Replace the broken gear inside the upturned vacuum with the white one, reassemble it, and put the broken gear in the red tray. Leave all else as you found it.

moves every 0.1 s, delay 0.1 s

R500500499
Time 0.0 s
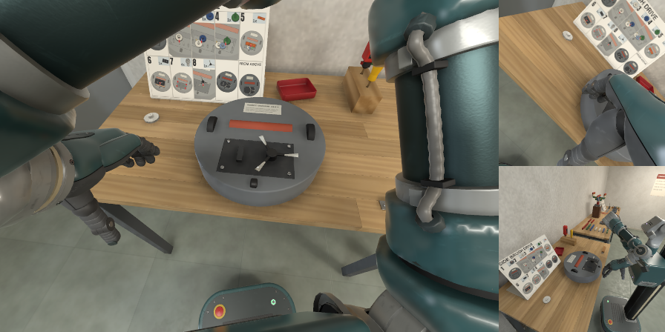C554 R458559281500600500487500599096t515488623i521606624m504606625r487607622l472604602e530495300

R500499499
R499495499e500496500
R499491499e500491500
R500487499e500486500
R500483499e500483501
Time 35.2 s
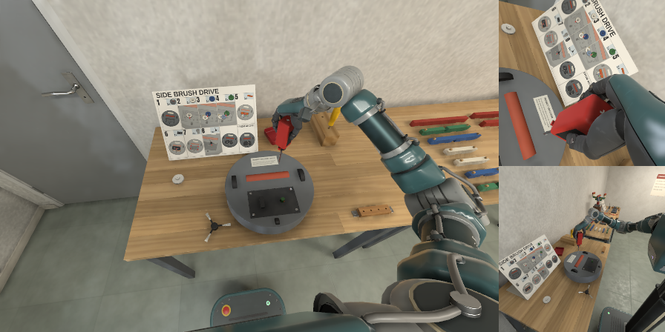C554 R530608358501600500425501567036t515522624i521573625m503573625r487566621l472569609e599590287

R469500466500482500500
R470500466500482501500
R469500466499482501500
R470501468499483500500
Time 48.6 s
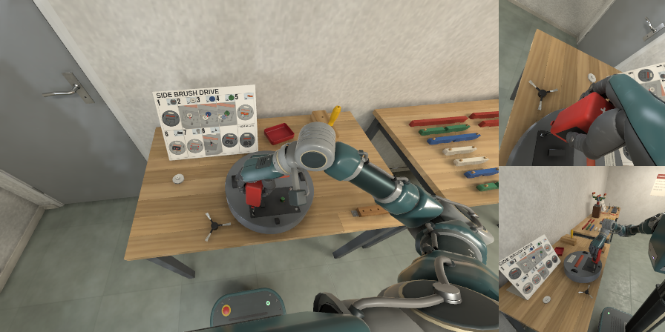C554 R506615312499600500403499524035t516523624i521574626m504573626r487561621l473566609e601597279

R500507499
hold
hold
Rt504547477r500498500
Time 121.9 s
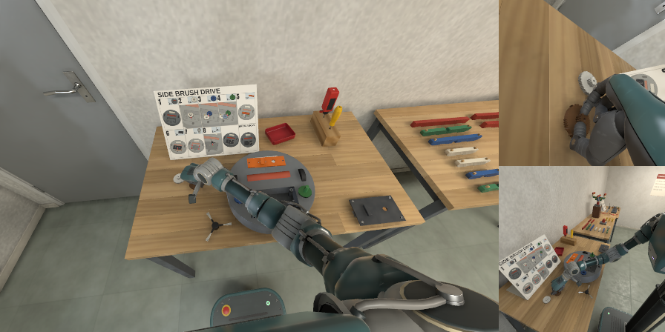C554 R445677353501598519408493538003t518533607i518559608m507545564r490542557l478541552e532620286

Rt500498500i500502499l500500499
Rt500497500i500503499
Rt500496500i499506500m500500502r500500501l500499501
Rt500498500m500499506r500498503
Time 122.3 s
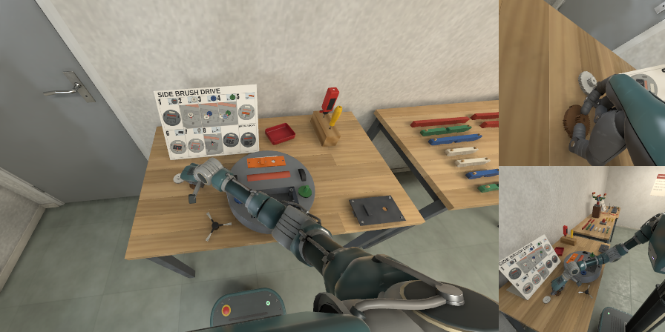C554 R445677353501598519408493538007t518531607i518561608m507545563r490543556l478542551e532620286

Rm500500507l501498505
Rm500500506r500498506l501499503
R500498499m500500506r500499505l501499505
R500494499r500499504l501499504
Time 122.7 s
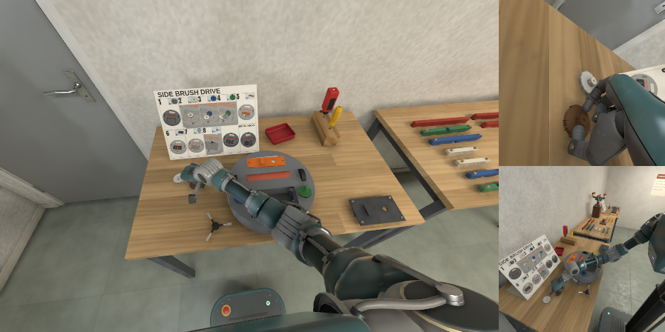C554 R445677353501598519408493538011t518528607i517566608m507544569r490541560l478540555e532620286

R498488500r500500502
R492483502500502500500r500500502l500500502
R484482505500504500500r500500502l500500501e488490510
R471488511500508500500e475480519
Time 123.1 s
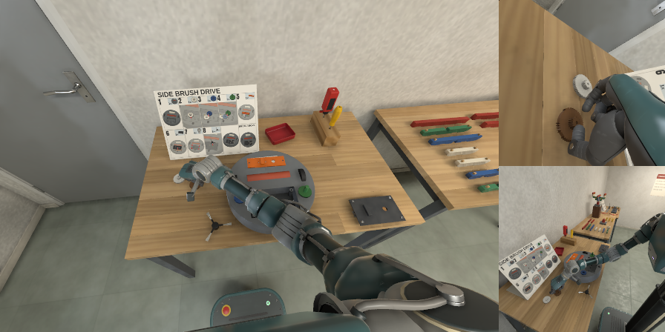C554 R444672354501598519408493539011t518528607i517566608m507544574r490540564l479539559e531620287

R463495517500510499500e463471523
R465499516500510499500e461470517
R475499511501507500500e470476510
R488499504501504500500e484487504
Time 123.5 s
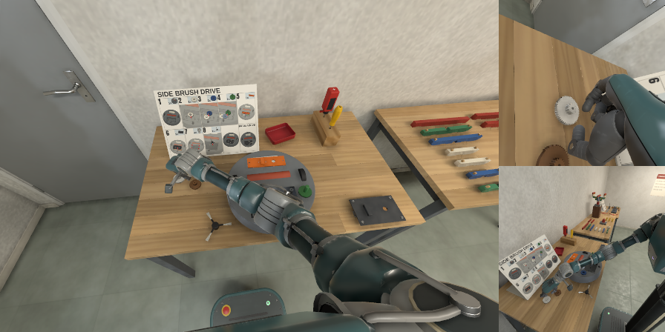C554 R431669360504598518414494551011t518528607i517566608m507544574r490540566l479539559e518609295

hold
hold
hold
hold
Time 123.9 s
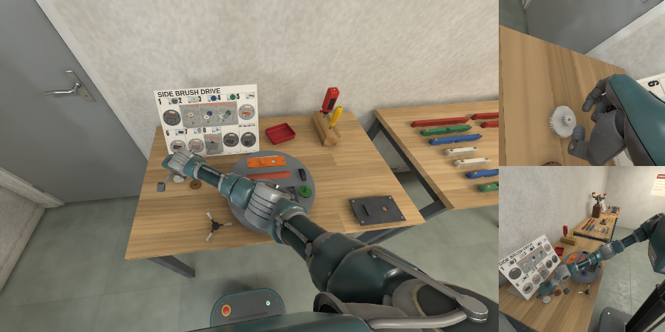C554 R428669362505598519416494554011t518528607i517566608m507544574r490540566l479539559e514606296

R500499499
R499502499
R498506498
R497510497e494495501
R497513497e493492503
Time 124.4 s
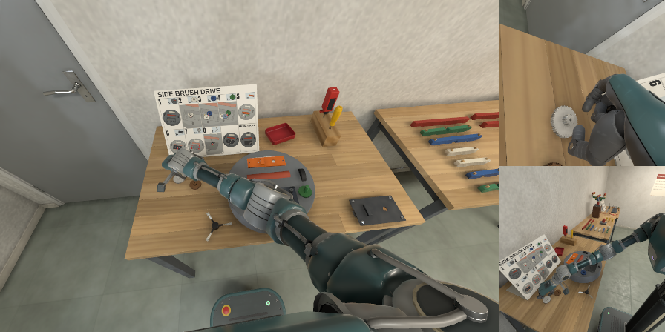C554 R428670362505598519416494554011t518528607i517566608m507544574r490540566l479539559e513606296

R498513499e493492502
R499510499e493495501
R500506498e496497500
hold
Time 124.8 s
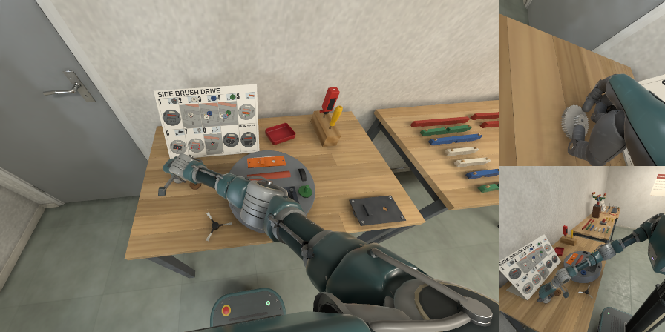C554 R427676361505598519416494554011t518528607i517566608m507544574r490540566l479539559e511604297

R501500499
hold
Rt500505500i501495500
hold
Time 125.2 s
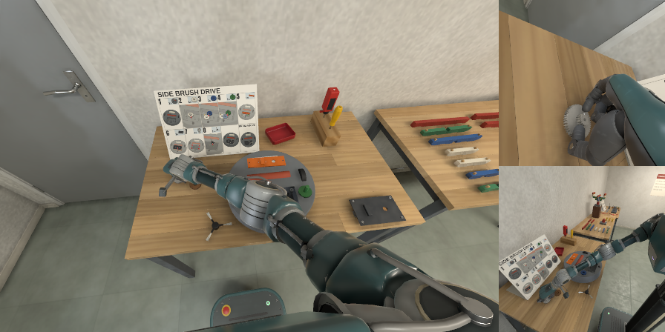C554 R427677361505598519416494554011t518528607i517566608m507544574r490540566l479539559e511603297

Ri501495500
Ri500495500
Ri500495500
Rt500497499i500499499
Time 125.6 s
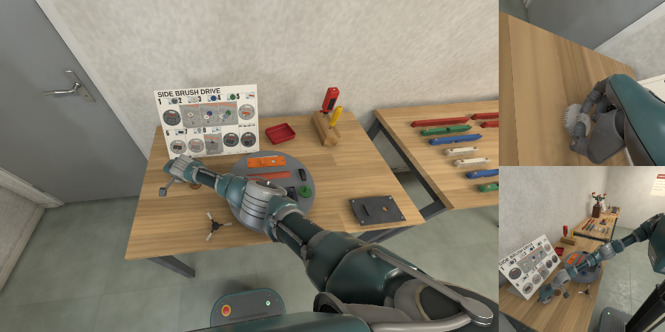C554 R427677361505598519416494554004t518533607i518560608m507544574r490540566l479539559e511603297

Rt501501498i501497498m500500499r500500499l500500499
Rt501506496i501495496m500500497r500500497l500500497
Rt501508496i502492495l501500497
Ri501493496m500500497r500500497
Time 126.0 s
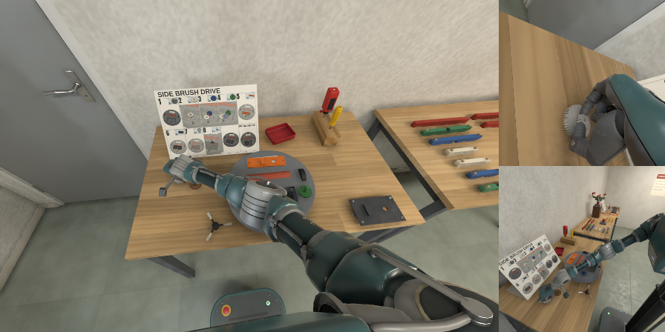C554 R427677361505598519416494554003t518532606i519558607m507544572r490540565l479539558e511603297

Rt500505498i501493497m500500497r500500497l501501498
Rt499503499i500495498m500500497l501501498
Rm500500497r500500497l500500498
Rm500500497r500500497l500500498
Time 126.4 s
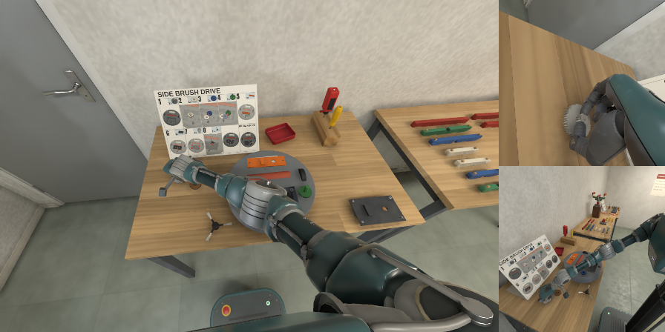C554 R427677361505598519416494554003t518533606i518559608m507544569r490540561l479540555e511603297

Rm500500497l500500498
hold
Rm500501498r500501498l500501498
R500495499m500501498l500501499
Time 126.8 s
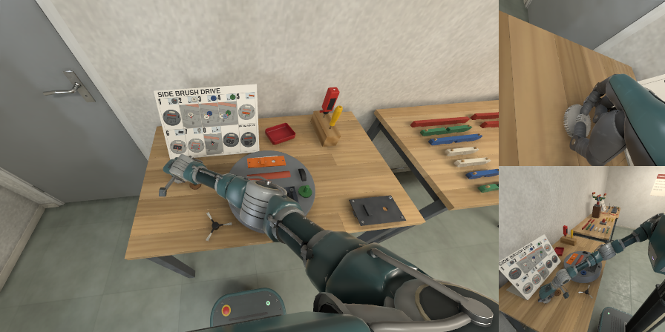C554 R427677361505598519416494554003t518533606i518559608m507544565r491540558l479540553e511603297

R500488499e506495507
R503478498t500502499m499500500r499502500l500501500e517492515
R509471495500499500500m500500501e528492518
R520470490e539499515
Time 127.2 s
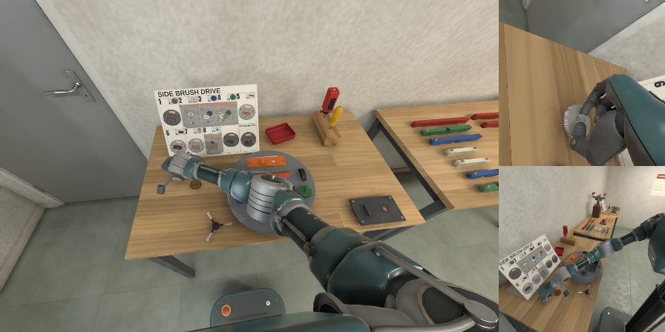C554 R428670361505598519416494554003t518533606i518559608m506545563r490542557l478541552e515602300

R533472485499498500500t500503498
R541475482499498500500t500504498i501494497r500501499
R545476481500498500500m500500499
R545477481500497499500t500505497i501493496l500500499
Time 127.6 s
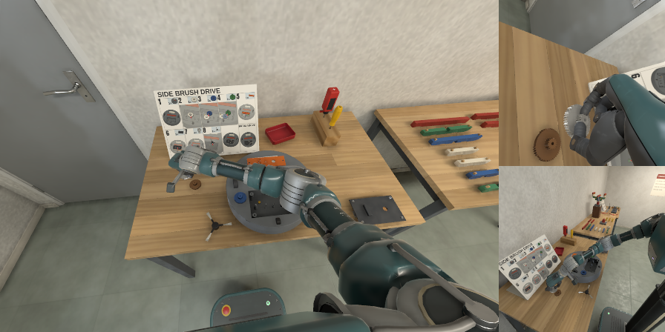C554 R442659355504598519415494552003t518533606i518558608m507545564r490543557l478542552e535603305

R544477481499497499500t500506497i501492496
R544477482499498500500r500500499
R544477481499498500500
R545480481499497499500m500500499e548487495
